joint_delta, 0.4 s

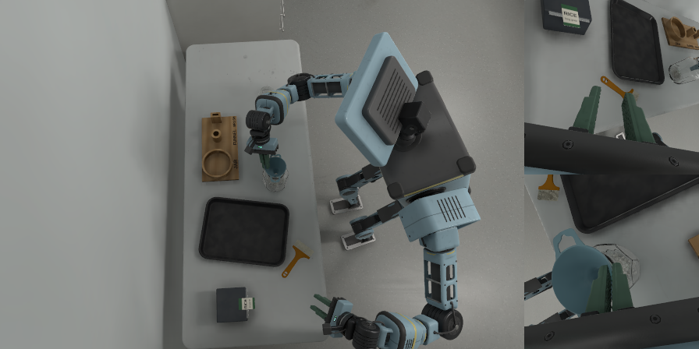R joints 73 35 -37 103 -100 95 -10, 507 -148 158, -1 51 -86, 86 -44 -27, 4. L joints 32 61 15 109 -82 79 -10, 478 396 227, 44 -60 -67, -52 -78 35, 28. Torso joints 407. Base. Camera 649 393 1562, -8 -34 -94, -97 25 -1

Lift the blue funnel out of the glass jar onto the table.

R557515524520536537512496 L500500500501500500501500
